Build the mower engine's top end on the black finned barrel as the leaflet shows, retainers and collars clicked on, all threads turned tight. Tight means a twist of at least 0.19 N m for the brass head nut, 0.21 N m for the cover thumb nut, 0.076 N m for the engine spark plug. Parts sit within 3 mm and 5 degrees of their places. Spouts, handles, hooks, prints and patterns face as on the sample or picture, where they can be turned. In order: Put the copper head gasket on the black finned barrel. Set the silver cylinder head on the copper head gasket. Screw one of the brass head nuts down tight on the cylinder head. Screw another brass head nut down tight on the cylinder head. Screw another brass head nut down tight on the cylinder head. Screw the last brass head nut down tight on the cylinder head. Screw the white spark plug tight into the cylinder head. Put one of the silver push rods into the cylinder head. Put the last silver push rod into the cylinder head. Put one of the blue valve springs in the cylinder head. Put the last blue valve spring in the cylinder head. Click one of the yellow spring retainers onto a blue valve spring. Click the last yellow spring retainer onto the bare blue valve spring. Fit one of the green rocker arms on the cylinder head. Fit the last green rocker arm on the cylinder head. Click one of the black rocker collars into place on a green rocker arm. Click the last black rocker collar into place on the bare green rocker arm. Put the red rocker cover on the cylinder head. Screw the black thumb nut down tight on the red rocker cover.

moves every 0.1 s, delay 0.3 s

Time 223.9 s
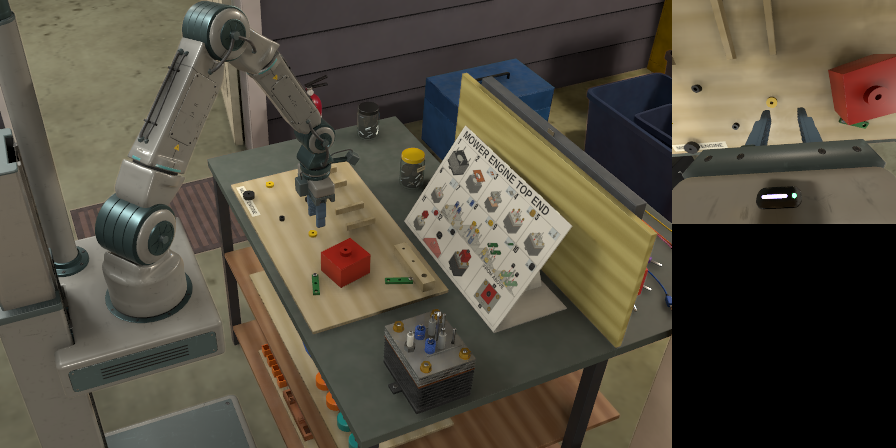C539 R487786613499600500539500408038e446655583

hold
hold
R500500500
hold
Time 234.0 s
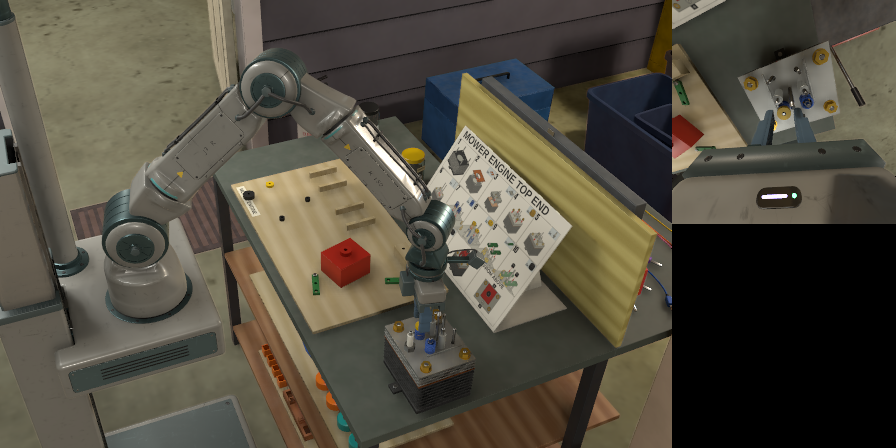C539 R540768513500600501514501401028e475655535

R500500500500500500481
hold
hold
hold
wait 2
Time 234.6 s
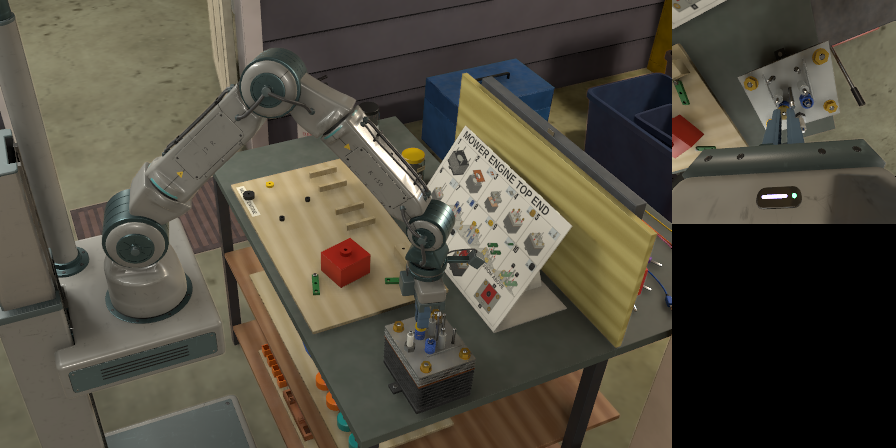C539 R540768513500600501514501401007e475655535

R500504500
R500509500
R500512500
R500513500
R499517500
R499521500
hold
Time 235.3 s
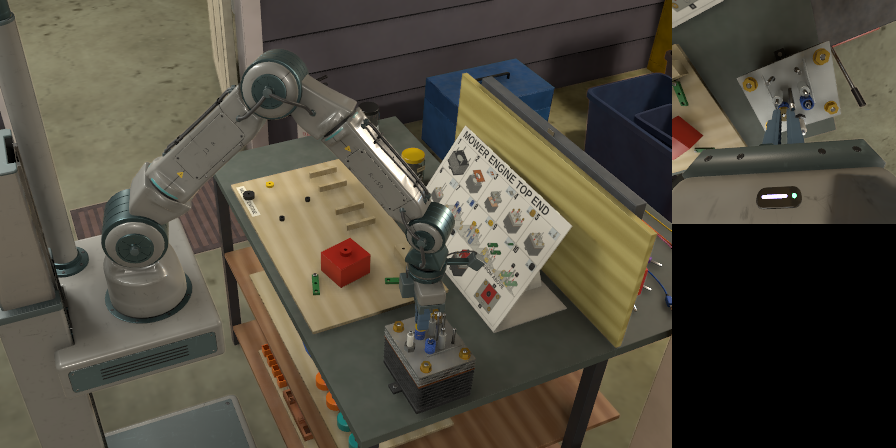C539 R540769513500600501514501401007e476655535

hold
R499515500
R499509500
R499503500
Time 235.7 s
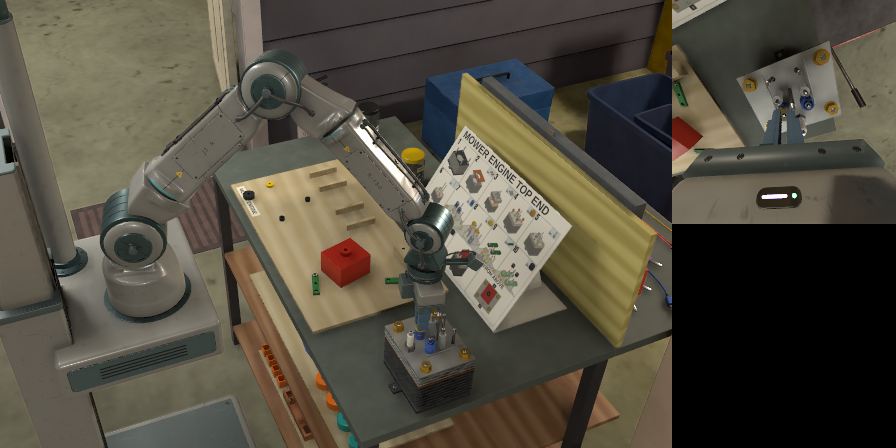C539 R540770513501600501514501401007e476656535

R499498500
R499496500
hold
hold
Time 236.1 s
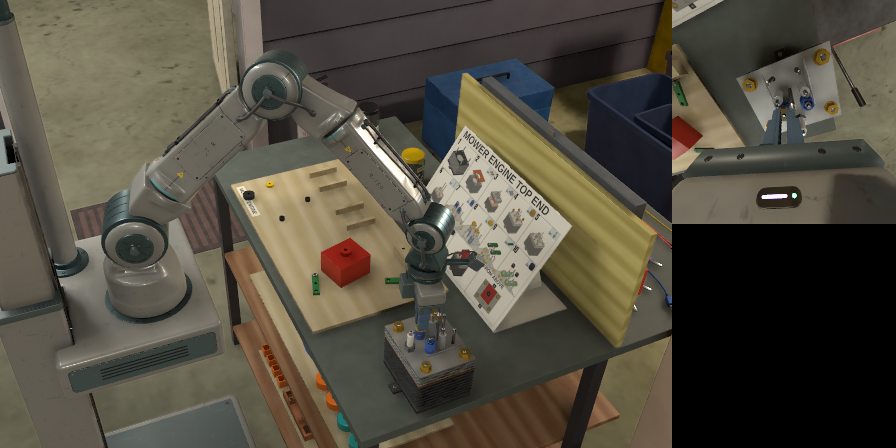C539 R540770513500600501514501401007e476656535

hold
hold
hold
R500500500500500500520
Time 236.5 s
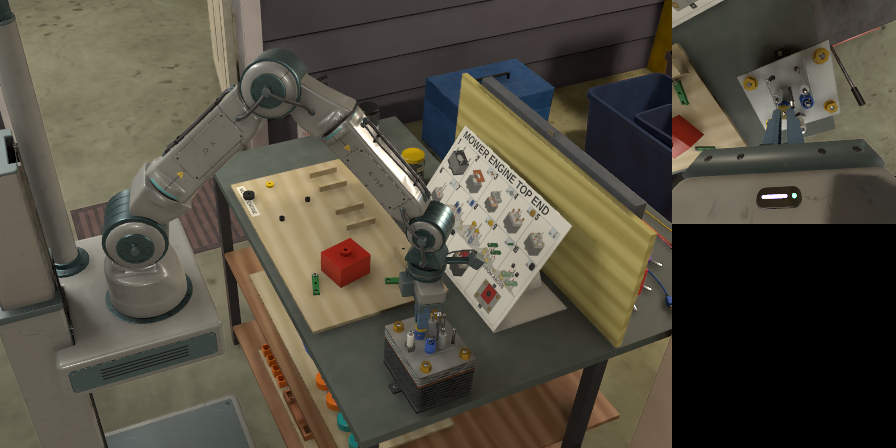C539 R540769512500600501514501401007e475655535

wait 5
R500502500
R500504500
R500505500
R500504500
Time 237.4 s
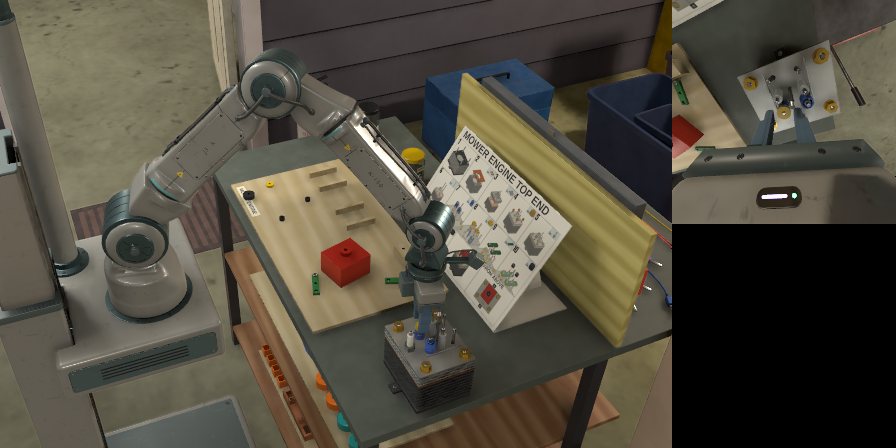C539 R540769512500600501514501401027e475655535

R500503500
hold
hold
hold
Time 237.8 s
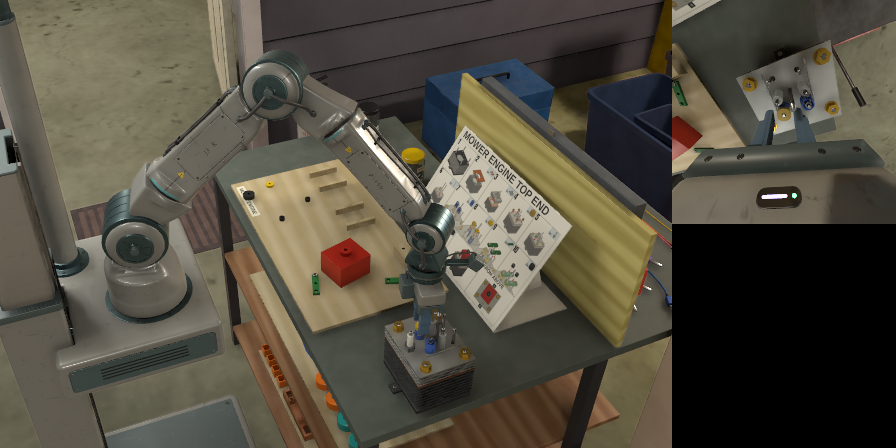C539 R540770513500600501514501401027e476656535

R500500500500500500473
hold
hold
hold
hold
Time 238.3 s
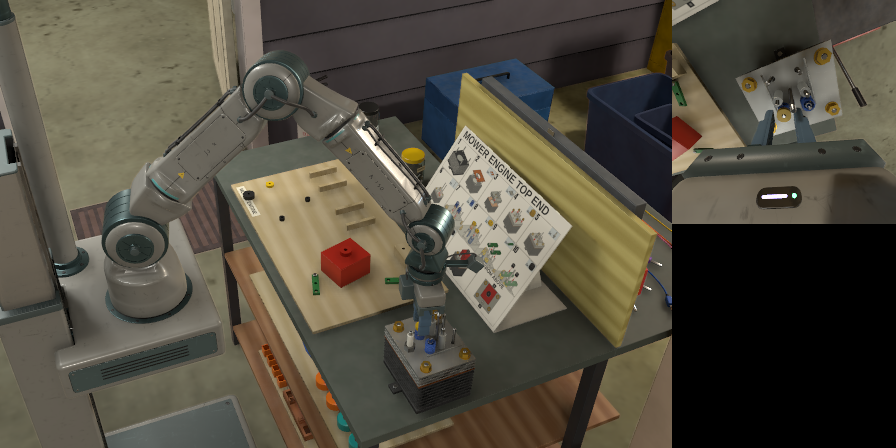C539 R540770513500600501514501401022e476656535

hold
R500499500
R500498500
hold
hold
R500498500500500500510
R500498500500500500508
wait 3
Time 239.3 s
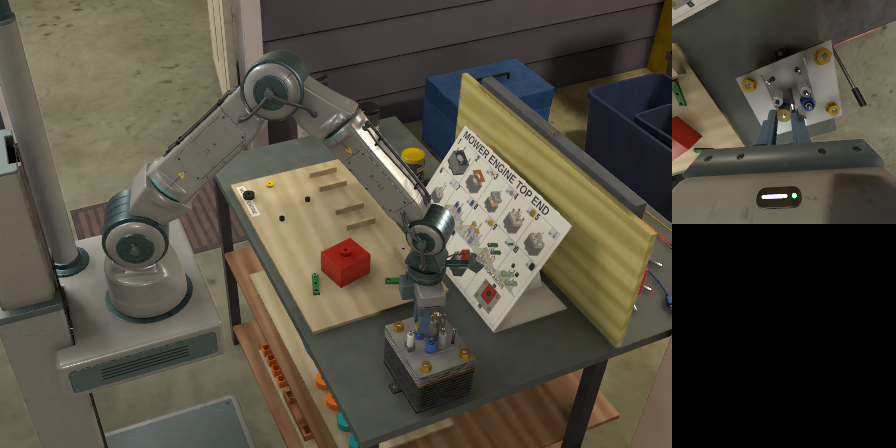C539 R540770513500600501514501401024e476656535

hold
R500496500
R499492502
R493489514
R484490529
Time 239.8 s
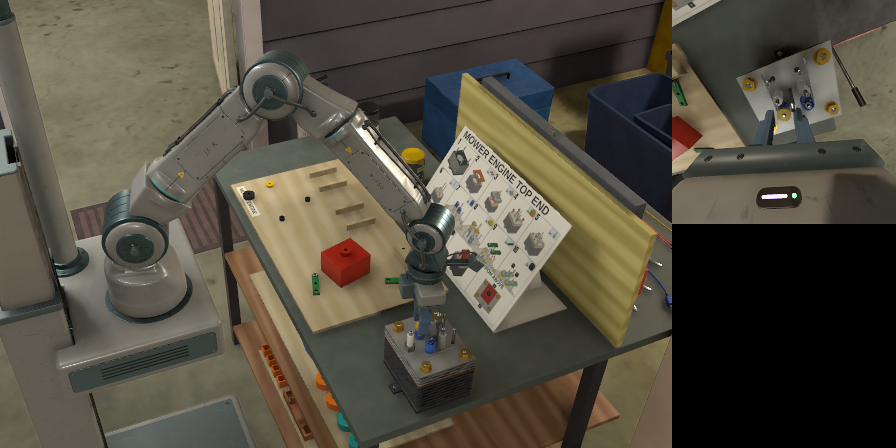C539 R540770513500600501514501401027e476656535

R476493545500498500500
R471497554500496500511e476485526
R469501558500494500500
R468502559500494500500
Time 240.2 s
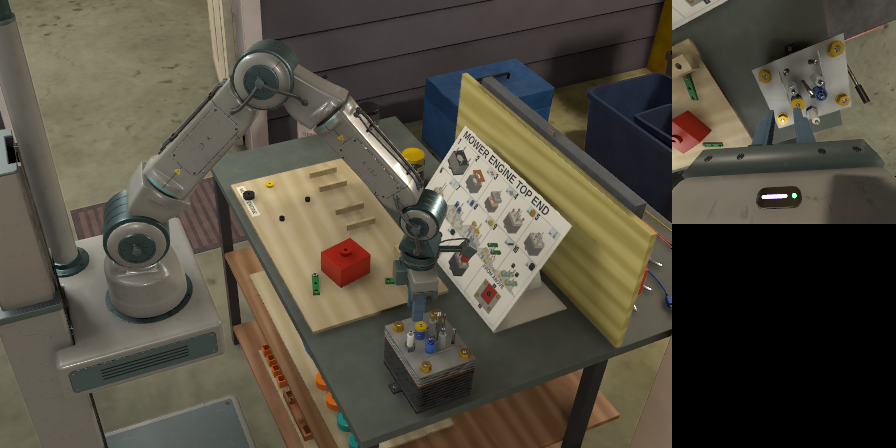C539 R536766520500600501514501401027e472652537

R468503558500494500500
R469503559500494501500
R469504559500493501500
R469504559500493500500
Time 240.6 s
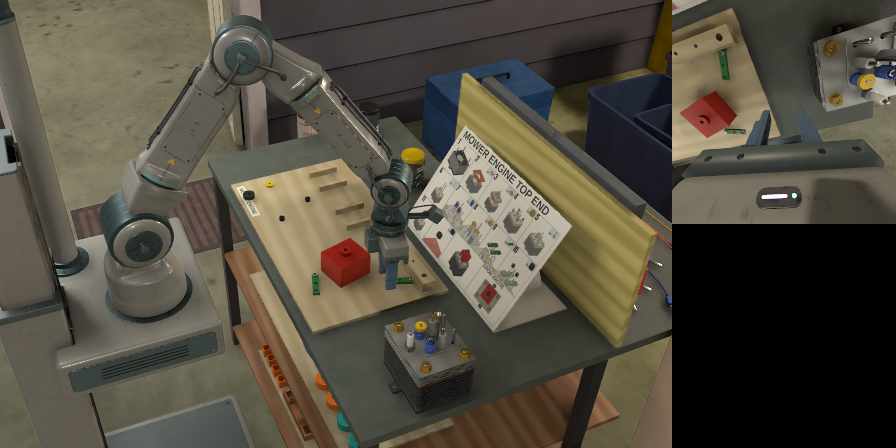C539 R523766543500600501522501402038e462646547

R468505558500493500500
R468506559500493500500
R468507559500492501500
R469506559500492500500
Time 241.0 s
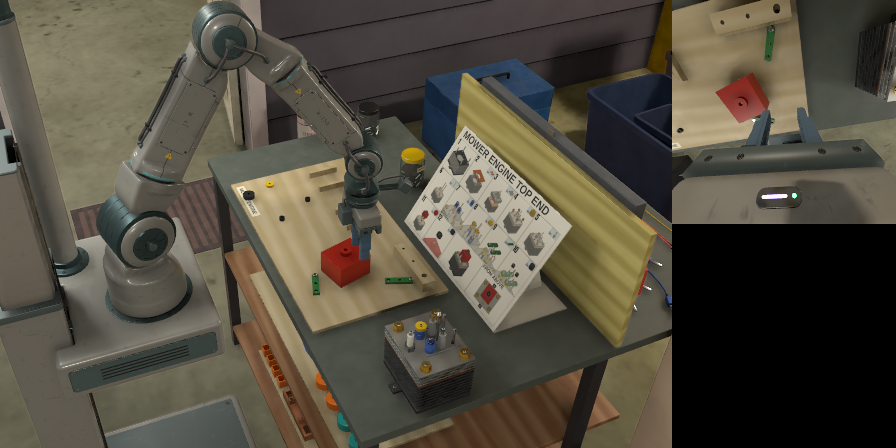C539 R510768566500600500531500405038e454644556

R469507559501493500500
R469507558501493500500
R469508558500493501500e485509529
R469508558500492500500e484511531
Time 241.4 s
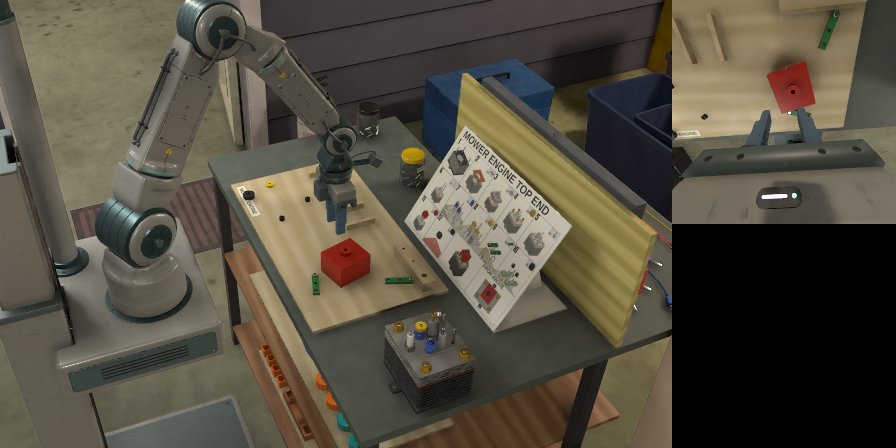C539 R498770590500600499541500409038e447644565

R468510559500493500500e484513530
R469510558501493500500e486515528
R470510558501493500500
R469511558500494500500
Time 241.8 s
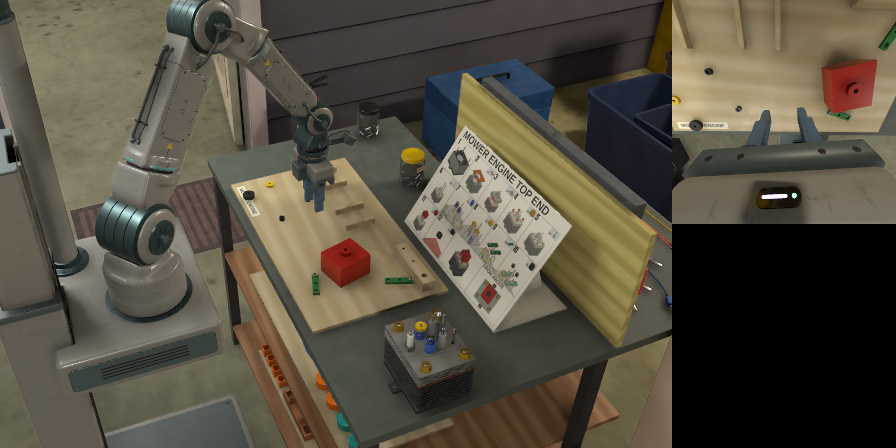C539 R485774613499600499550500413038e441648576

R469513558500494500500
R469514557500495500500
R470516557501496500500
R470518555501497500500
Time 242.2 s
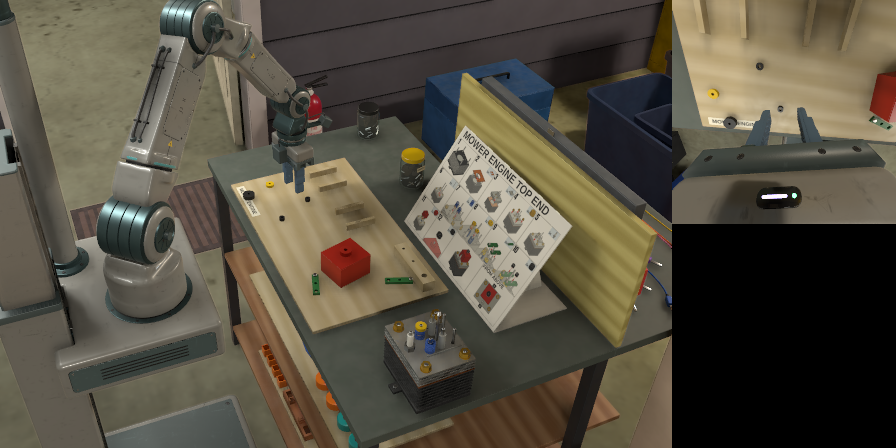C539 R471779639499600499558500419038e434657592

R475521547
R480521536
R488517522
R495511510
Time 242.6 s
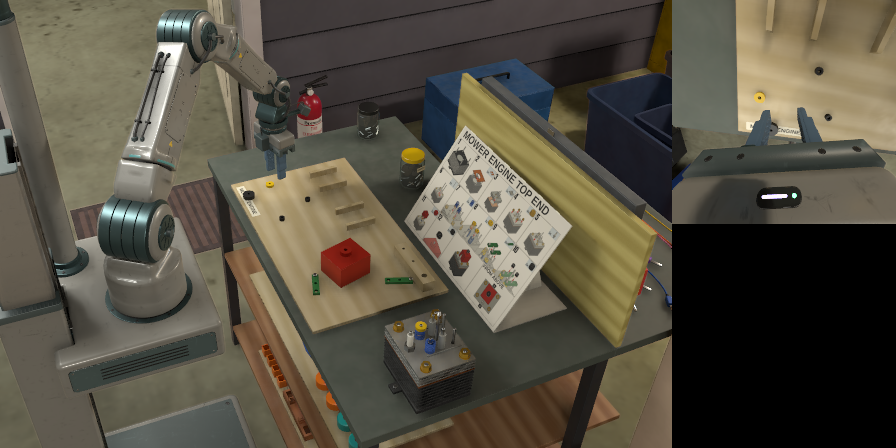C539 R460785659499600499562500421038e430666601

R499505502
R500502500
hold
hold
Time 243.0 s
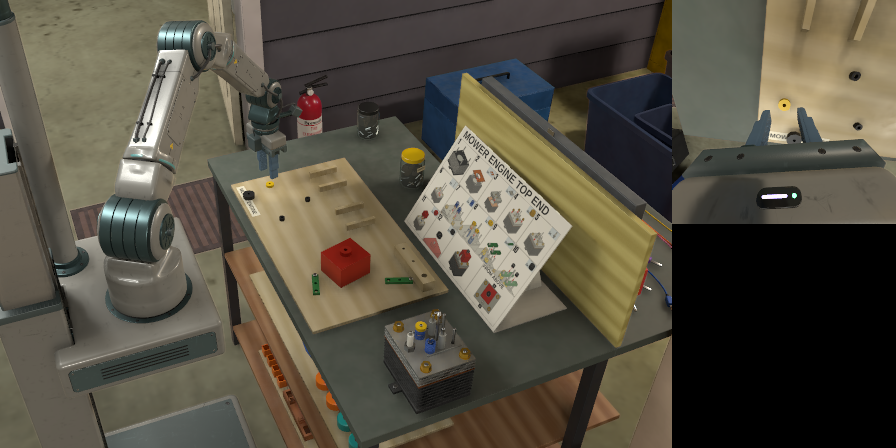C539 R456791666499600499562500421038e427674607

hold
R500507500
R501514500
R501519500
R501517500
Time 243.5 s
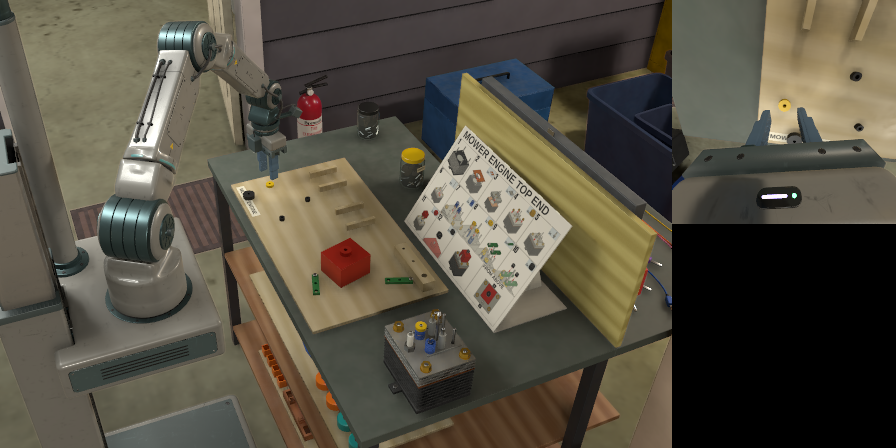C539 R456791666499600500562500421038e428675608

R500514499
R500509500
R500504500
hold
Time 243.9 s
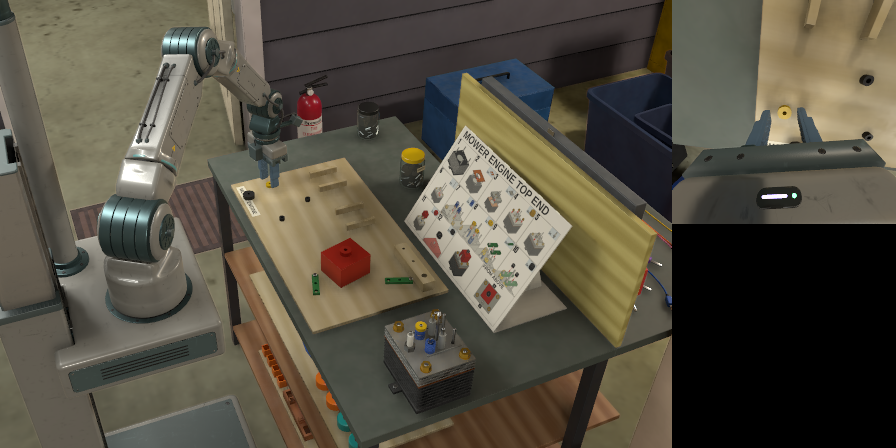C539 R456799666499600500562500421038e429678610

hold
R500500499500500500462
hold
hold
hold
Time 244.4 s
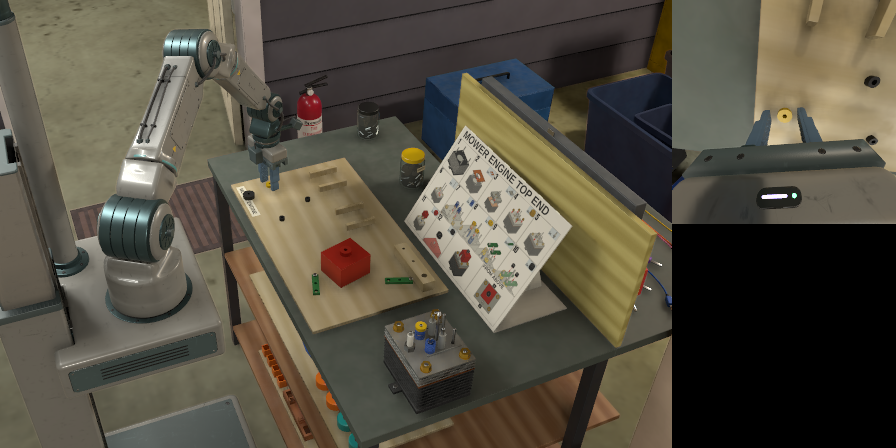C539 R456800667499600500562500421038e429680610

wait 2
R500496500
R501490498
R506480490
R512472479
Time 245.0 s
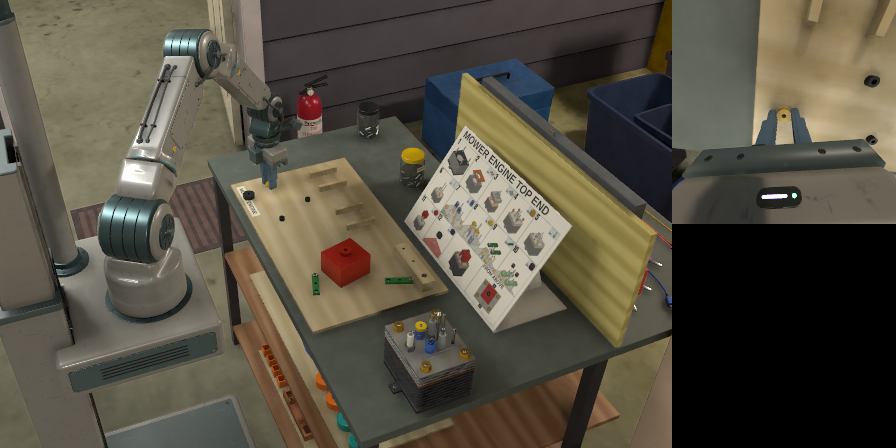C539 R456800666499600500562500421020e429680610

R520469464
R524470453500501500500e509464472
R528474446499503500500e511466470
R529477445499503500500e512470469
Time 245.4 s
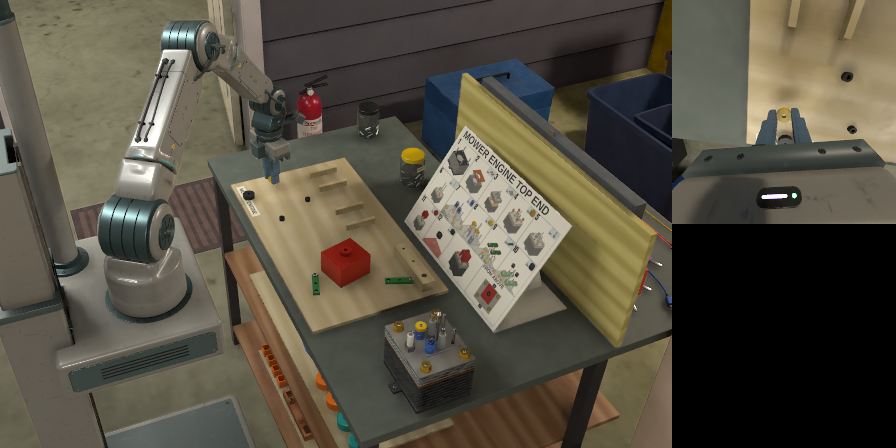C539 R459792661499600500562500421020e429674607

R530481444499503501500e514474468
R530483443500503500500
R530484443500503500500
R530485443499503500500
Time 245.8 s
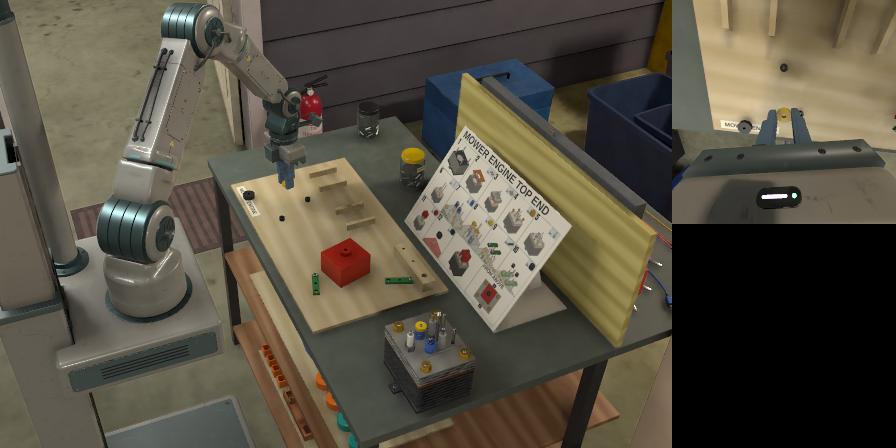C539 R470782640499600500559500419020e434660594

R531486443499503500500
R531488442500503500500
R531488442500503500500
R531489442499504500500
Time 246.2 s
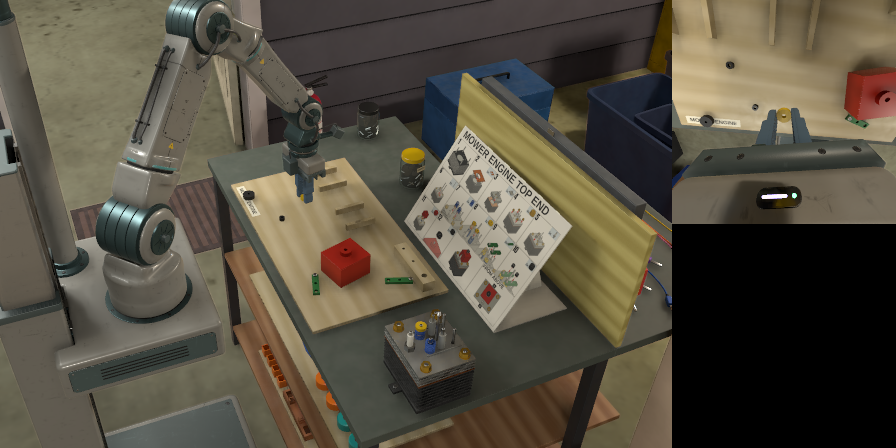C539 R482776617499600500556500417020e440651581

R530489442499504500500
R530490442500504500500
R531490442500503500500
R532491442500503500500
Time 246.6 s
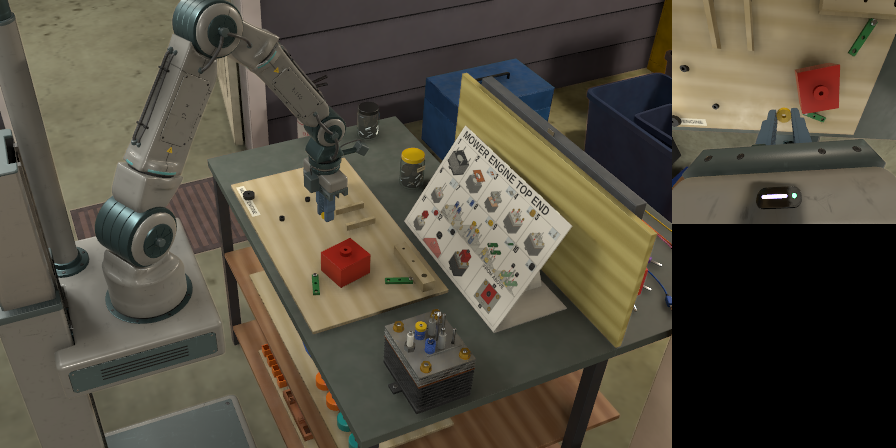C539 R495771594499600500552500414020e445645568

R531492442499503500500e513499480
R531493441499504500500e514501481
R531493442500503500500e516502481
R531494442500503500500e518504479
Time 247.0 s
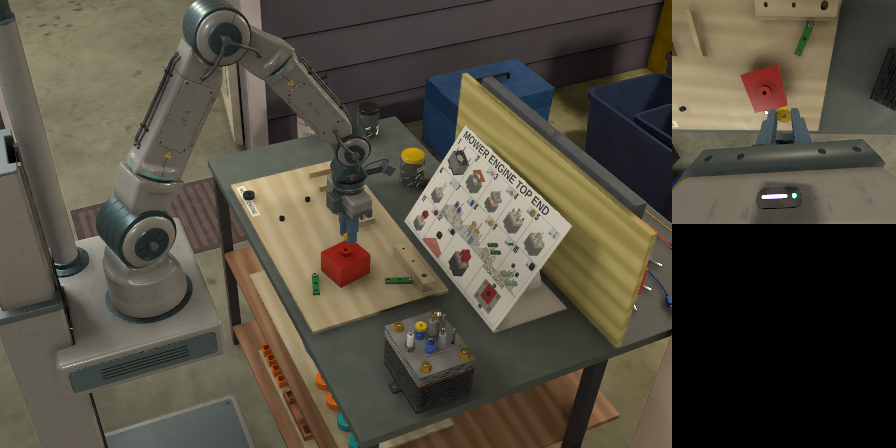C539 R507767571499600501548501412020e451643557

R531494442500503500500
R531495442499503499500
R531496441500503499500
R531498441500503500500
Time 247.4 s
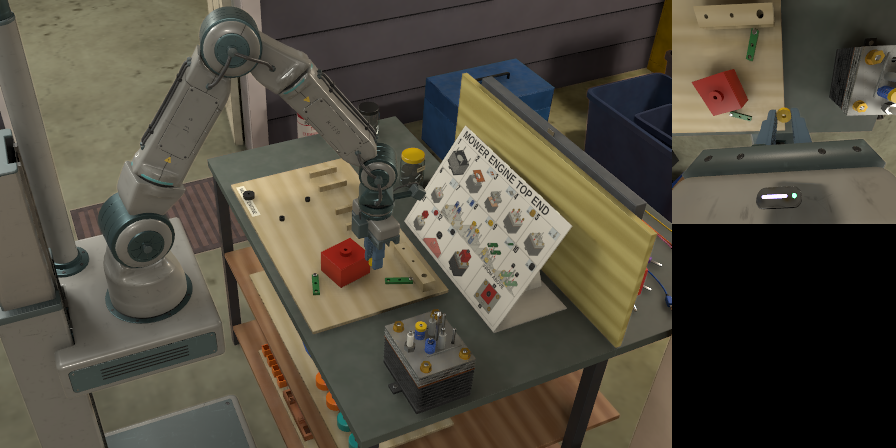C539 R520764548499600501544501410020e457644549

R531499441
R531501443
R527504450
R522507459
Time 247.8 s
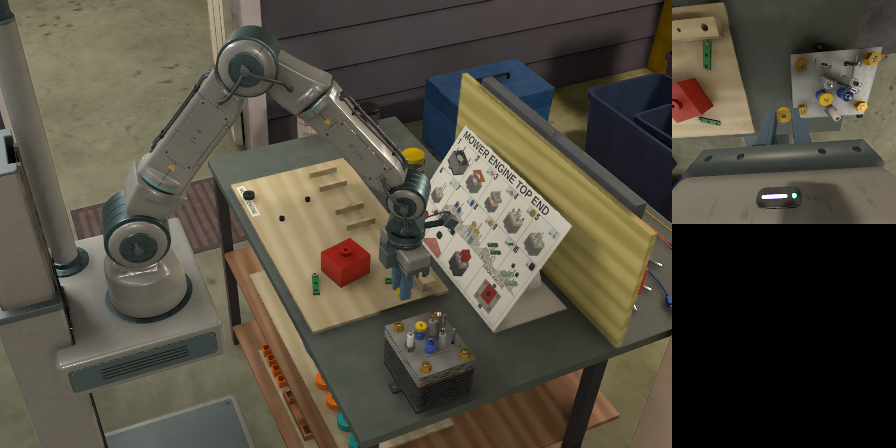C539 R532763525499600501540501408020e466648540

R513508475
R506508488
R502505497
hold
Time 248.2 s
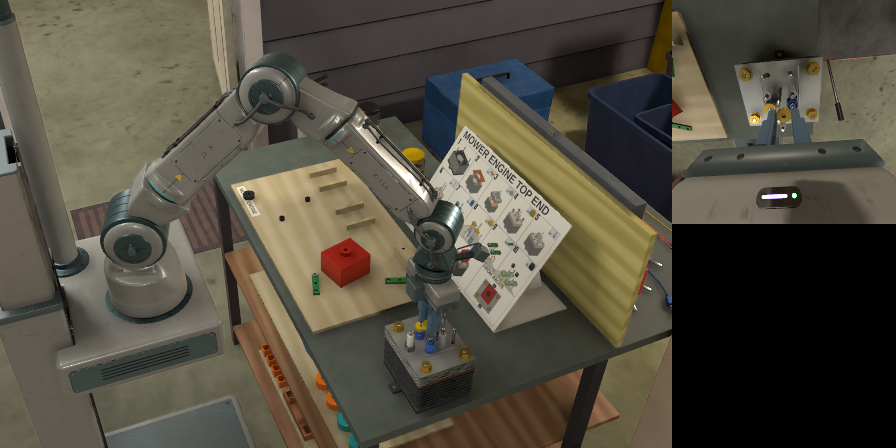C539 R543765506499600501540501408020e475655530

hold
hold
hold
R499503500
R499506500
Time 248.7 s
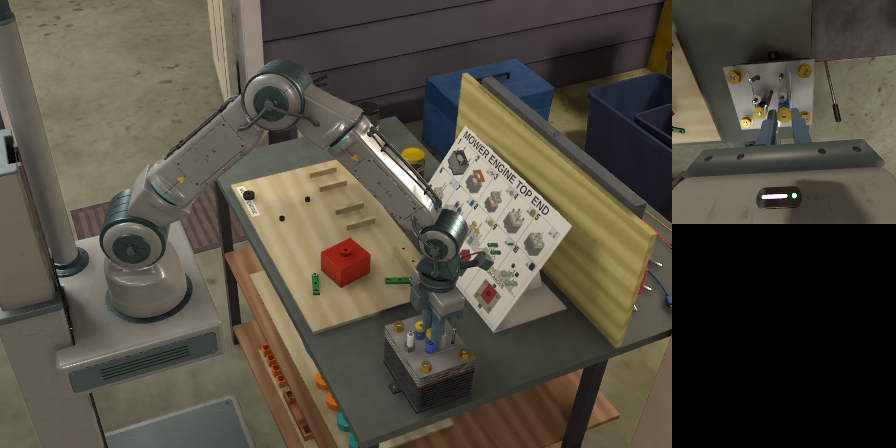C539 R544767504499600501540501408020e478657528

R499508500
R500508500
R500506500500501499500
hold
R500503500500500500500
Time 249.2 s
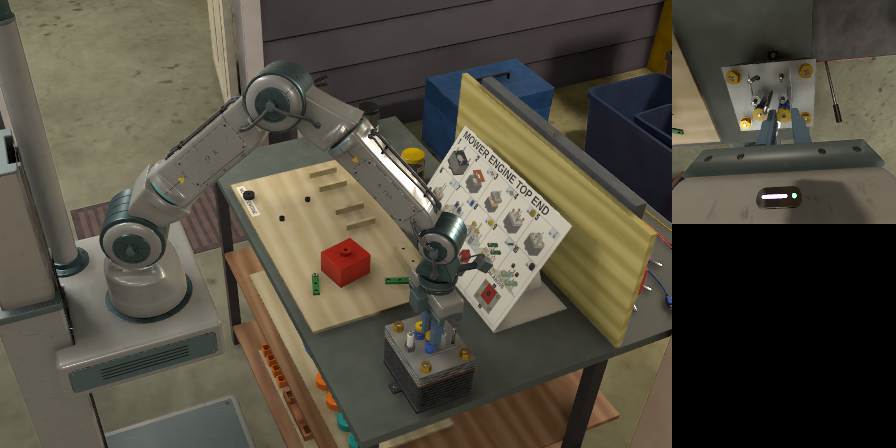C539 R543769504499600501540501408020e478657528

hold
hold
hold
R500504500
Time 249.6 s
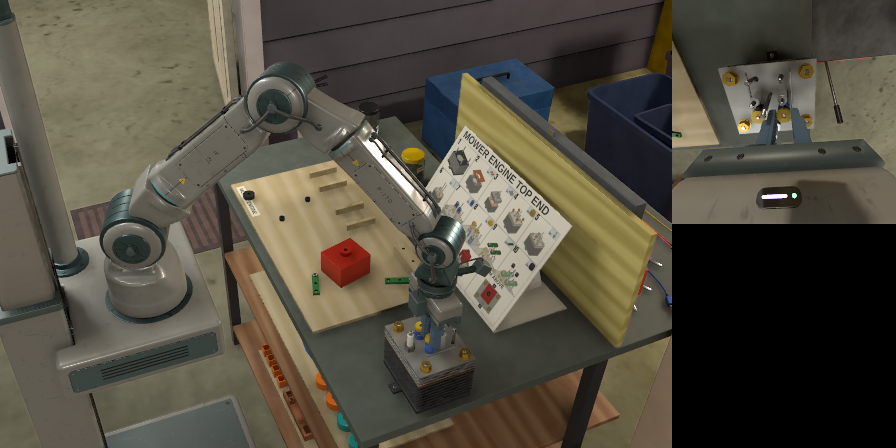C539 R543770504500600501539501408020e479658528

R500508500
R500511500
R500513500
R500517500
R500519500
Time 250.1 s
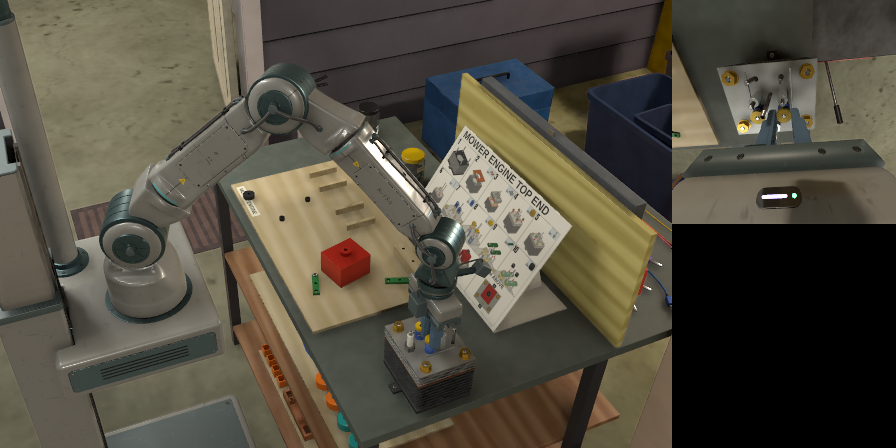C539 R543771504500600501540501408020e479658528

R500520500
hold
hold
R500514500
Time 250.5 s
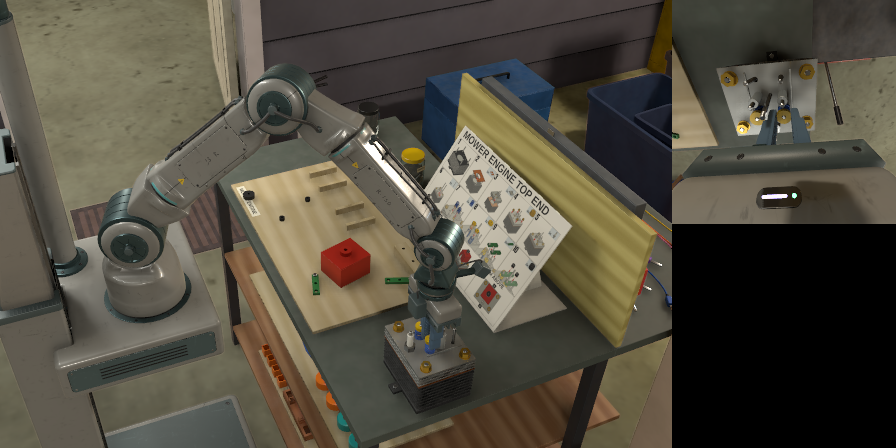C539 R543771504501600501540500408019e480659528

R500509500
R500503500
R500498500e500499505
R500497500e500499505
Re500499502
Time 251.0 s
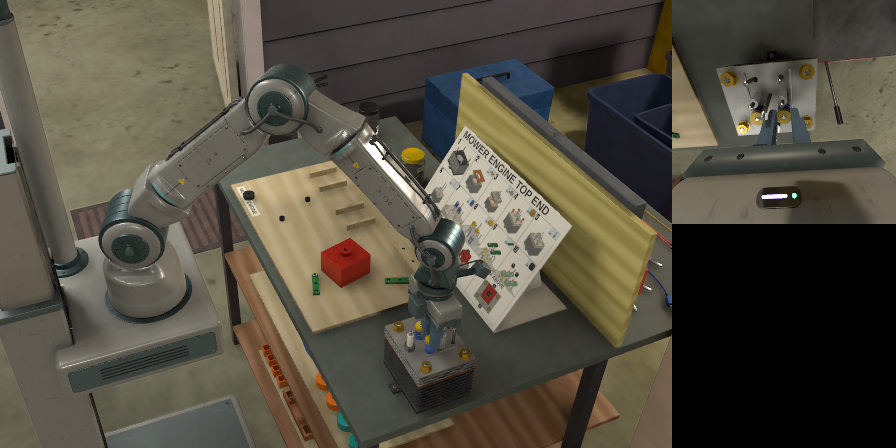C539 R543771504500600501540501408019e479659528

hold
hold
hold
R500501500
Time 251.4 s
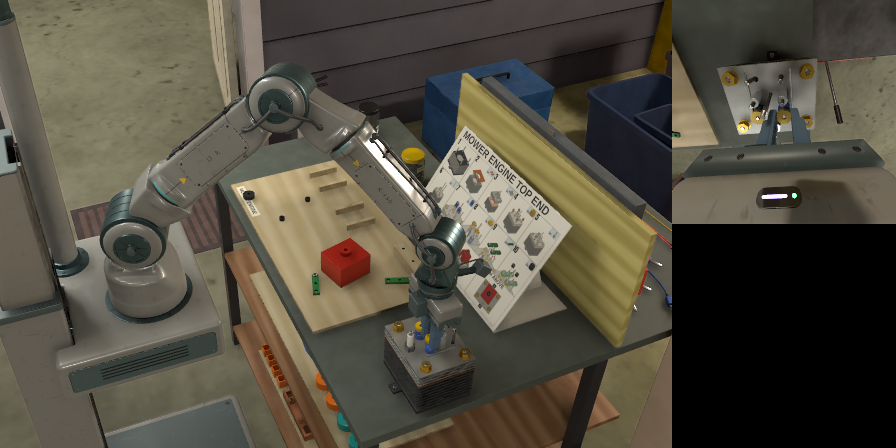C539 R543771504500600501540501408019e479658529

R500502500
hold
R500501500
hold
hold
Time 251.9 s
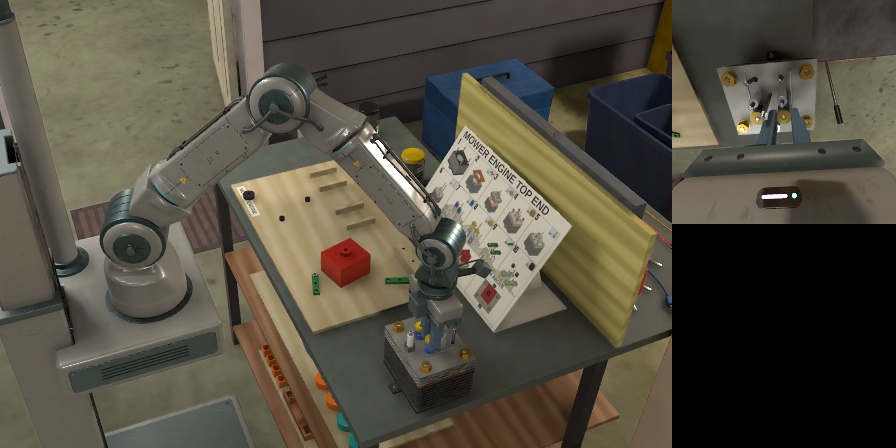C539 R544771504500600501540501408019e479658529

R500500500500500500510
R499500500500500500509
hold
R500500500
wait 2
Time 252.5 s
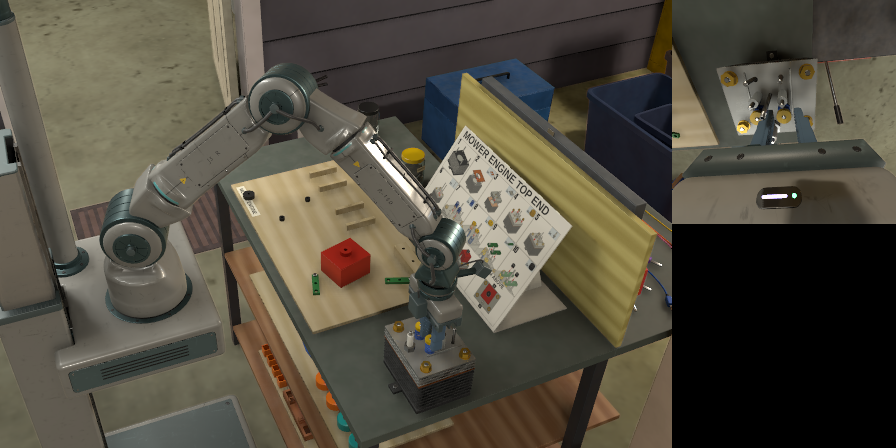C539 R543771504500600501540501408028e479658529

hold
R500497500
R500494500
R500492501
R500493501
R501495500
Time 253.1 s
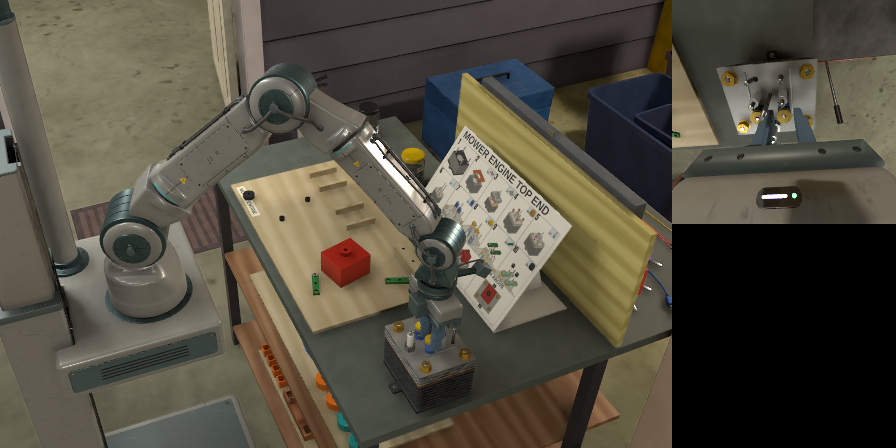C539 R543771504500600501540501408028e479658529

hold
R500500500
hold
hold
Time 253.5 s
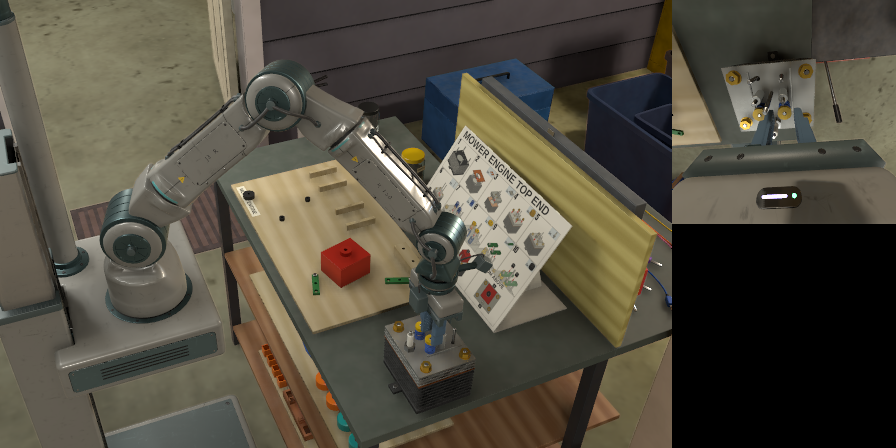C539 R544768504500600501540501408028e478657529

R500500500500500500481
hold
hold
hold
hold
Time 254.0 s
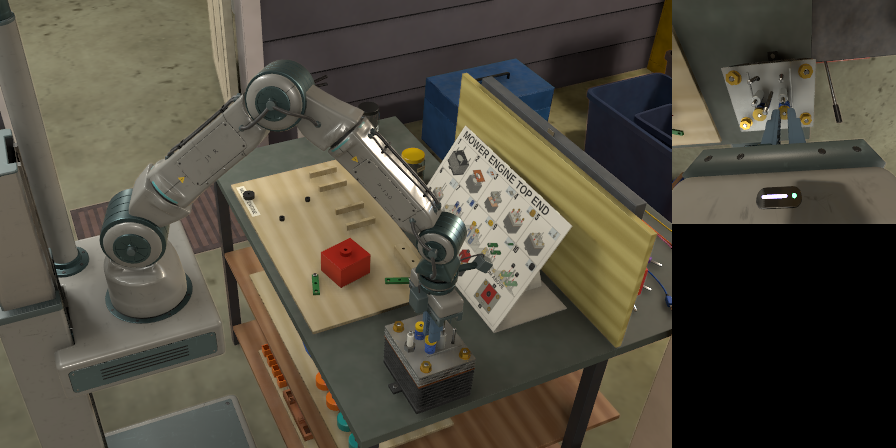C539 R544768504500600501540501408007e478657529

hold
R500504500
R500508500
R500511500
R500513500
R500517500
R500521500
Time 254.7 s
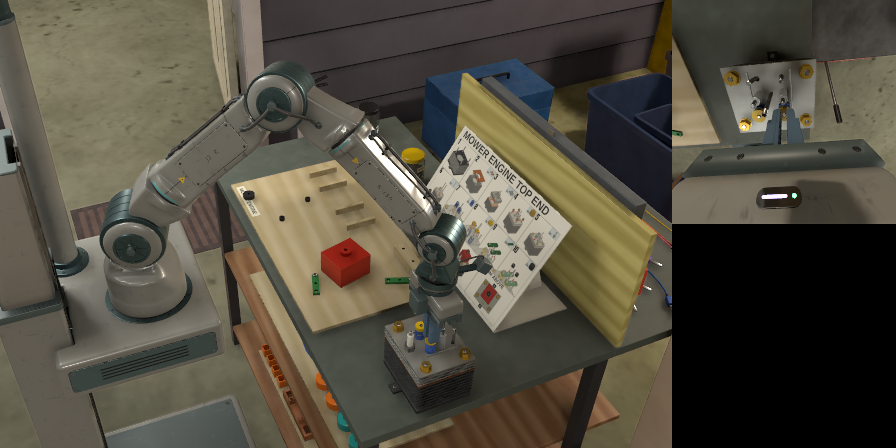C539 R544769504500600501540501408007e479658529

hold
hold
R500515500
R500509500
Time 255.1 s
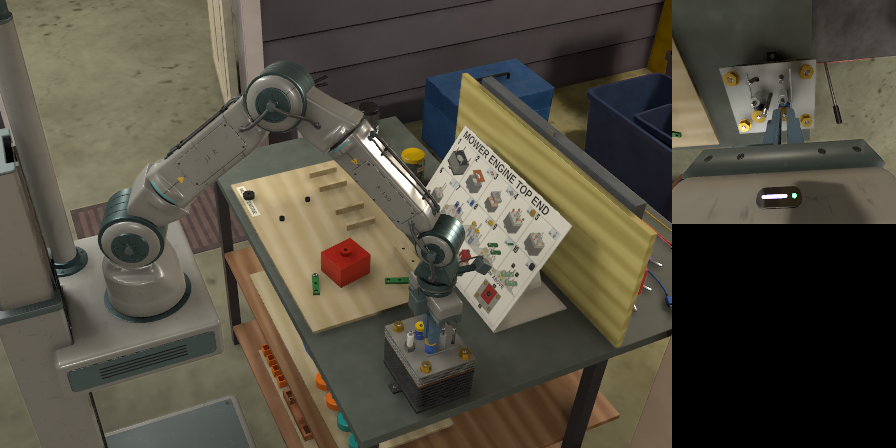C539 R544770504501600501540500408007e479658529

R500503500
R500498500
R500496500
hold
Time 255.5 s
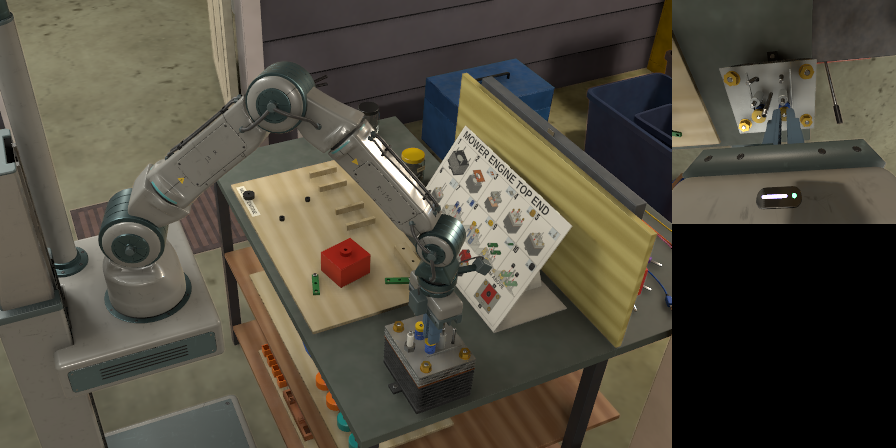C539 R544770504500600501540501408007e479658529

hold
hold
R500500500500500500520
hold
